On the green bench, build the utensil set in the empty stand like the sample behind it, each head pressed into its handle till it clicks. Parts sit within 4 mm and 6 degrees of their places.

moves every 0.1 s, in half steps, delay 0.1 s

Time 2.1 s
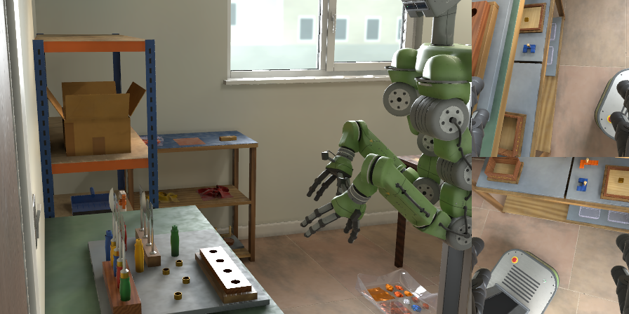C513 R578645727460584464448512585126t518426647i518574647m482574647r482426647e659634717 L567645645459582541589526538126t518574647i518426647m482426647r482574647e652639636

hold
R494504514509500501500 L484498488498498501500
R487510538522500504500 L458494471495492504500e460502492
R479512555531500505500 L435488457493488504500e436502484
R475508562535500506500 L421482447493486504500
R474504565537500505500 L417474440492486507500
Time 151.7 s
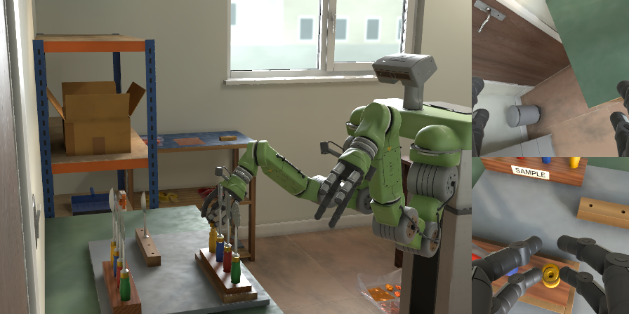C513 R482646677442572462445500583014t518485647i518515646m482516647r482484647e576641733 L552600559447568449506563578126t518574647i518426647m482426647r482574647e605627615

R503508501
R503508501m500493498
R501508502r500507498
R501510504
R501510504r500508497
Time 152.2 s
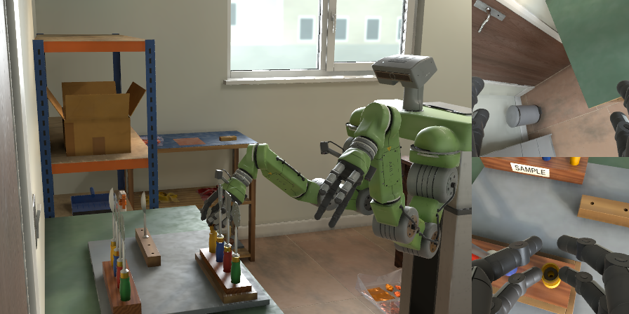C513 R482649676442572462445500583014t518485647i518515646m482516647r482483647e576644733 L552600559447568449506563578126t518574647i518426647m482426647r482574647e605627615

R503508501m500493497
R503508501
R501506502
Rr500508497
R501500504
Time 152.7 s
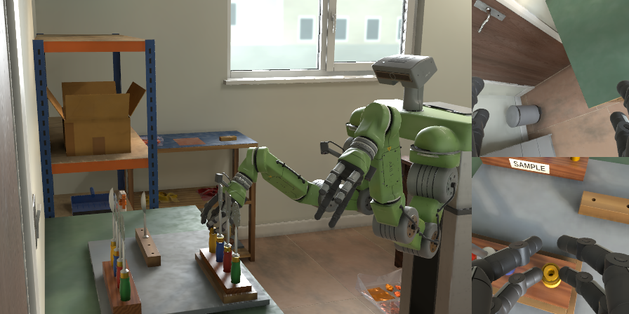C513 R482652676442572462445500583014t518485647i518515646m482516647r482484647e577645733 L552600559447568449506563578126t518574647i518426647m482426647r482574647e605627615

hold
Rm500492497r500508497
Rt500497499i500504500m500495497r500505497
Rt500491500i500509501m500502498r500498498
Rt500488500i500513500m500508498r500492498
Ri500510500m500510499r500490499
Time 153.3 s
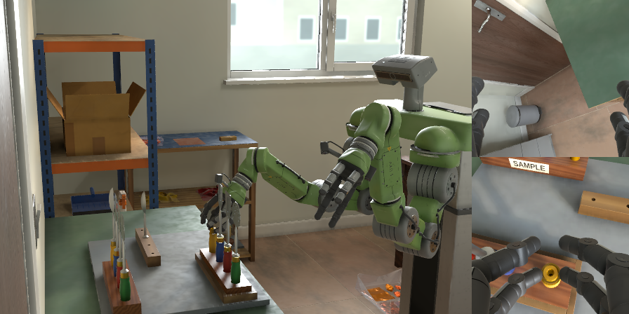C513 R482652676442572462445500583024t518479647i518520647m482517645r482483645e577645733 L552600559447568449506563578126t518574647i518426647m482426647r482574647e605627615

R503496501m500510501r500490501
hold
hold
Rm500501501r500499501
R501494504
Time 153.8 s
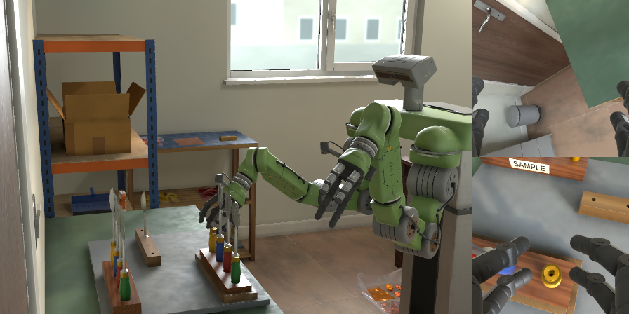C513 R482651676442572462445500583039t518472647i518528647m482528646r482472646e577645733 L552600559447568449506563578126t518574647i518426647m482426647r482574647e605627615

R506482506
R505472515499500503500
R487476533496500508500
R465486550491500513500t500504500i500497500m500497500r500503500
R447498565487500519500t500505500i500495500m500495500r500505500
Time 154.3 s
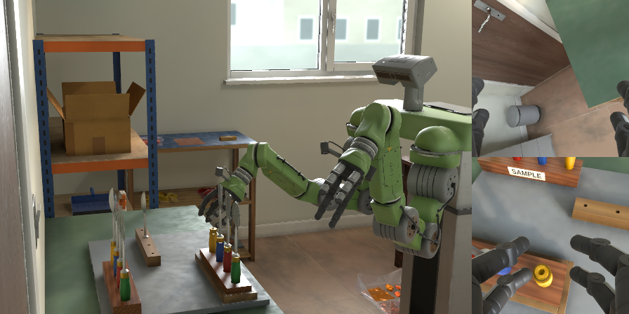C513 R480647681440569460445500583039t518472647i518528647m482528647r482472647e577644734 L552600559447568449506563578126t518574647i518426647m482426647r482574647e605627615

R434504573482502524500t500505500m500495500r500505500
R433510573480502529500t500505500i500495500m500495500r500505500
R435512568478502532500t500502500i500498500m500498500r500502500
R438516565480502531500t500505498i500493498m500493498r500507498
R439522559480502531500t500501500i500498500m500498500r500502500
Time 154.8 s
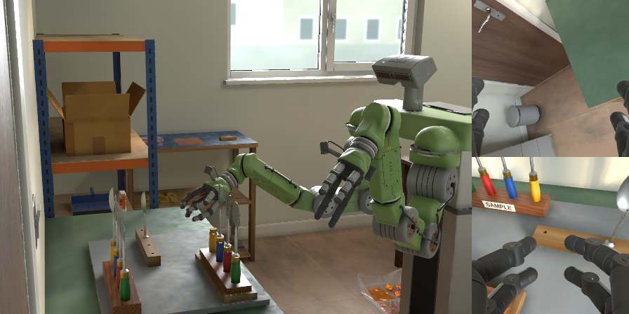C513 R461649700424543451445500584025t518480646i518521646m482521646r482479646e576656745 L552600560447568449506563578126t518574647i518426647m482426647r482574647e605627615

R435536547481502533500t500503499i500496499m500496499r500504499
R432548536479502534500t500505499i500493498m500493498r500507498
R425554527478502532500t500499501i500501501m500501501r500499501
R420556525480502529500t500497501
R423552522485502526500
